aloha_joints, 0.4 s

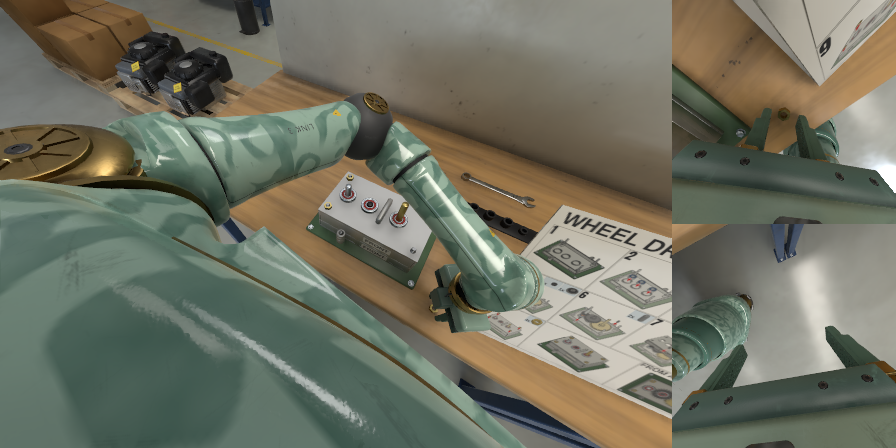R joints 170 38 108 132 30 10 -110, 120 -527 129, 0 -1 -100, 1 -100 1, 110. L joints 82 -2 -108 98 100 -90 84, 315 -72 30, 0 1 -100, -73 -68 -1, 35. Torso joints 370. Base. Head 40 60. Camera 106 42 540, 38 32 -87, 64 -77 0
[1.431, -0.039, -1.881, 1.705, 1.754, -1.575, 1.464, 0.32, 2.960, 0.659, 1.882, 2.307, 0.515, 0.169, -1.927, 1.00, 0.370, 0.000, 0.000, 0.000, 0.699, 1.050]

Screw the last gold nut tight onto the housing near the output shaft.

[1.396, -0.037, -1.899, 1.684, 1.704, -1.545, 1.493, 0.32, 2.960, 0.659, 1.882, 2.307, 0.515, 0.169, -1.927, 1.00, 0.370, 0.000, 0.000, 0.000, 0.698, 1.049]
